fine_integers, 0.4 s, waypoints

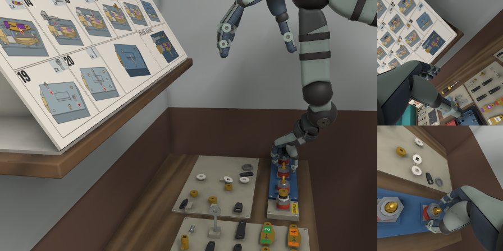R 379 -350 844, -1 0 -100, 69 -73 -1, 24, tips 13 14 104, 13 65 105, 5 36 62, -9 34 55. L 487 21 1233, 0 0 -100, -100 0 0, 81, tips 13 10 103, 18 -89 104, 3 -89 105, -11 -90 102. Base. Camera 537 585 1320, 10 -93 -34, -99 -9 -6
37878,-34975,84439,-29128,-11577,98,2431,1264,1388,10441,1250,6510,10492,543,3649,6240,-870,3419,5532,48703,2104,123326,22208,-22219,-40,8060,1261,1029,10332,1775,-8900,10427,335,-8949,10526,-1056,-9013,10209,0,0,0

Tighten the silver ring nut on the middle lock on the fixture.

37922,-35057,84411,-25762,-17933,89,2396,1249,1402,10441,1249,6425,10491,544,3650,6252,-870,3427,5472,48704,2070,123314,22207,-22215,-56,8060,1259,1028,10332,1776,-8900,10427,335,-8949,10526,-1057,-9013,10209,17,-15,1
